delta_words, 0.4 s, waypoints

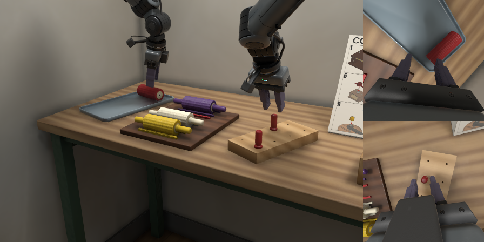R 245 353 1044, 25 90 35, 82 0 -58, 31. L -117 360 1391, -16 97 19, 18 -16 97, 54. Base. Camera 459, -1 35 94, 100 3 0

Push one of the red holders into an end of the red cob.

R right 0 L left 9 down 13 away 66 tipnear 2 cw 33 tipleft 15 B500500500
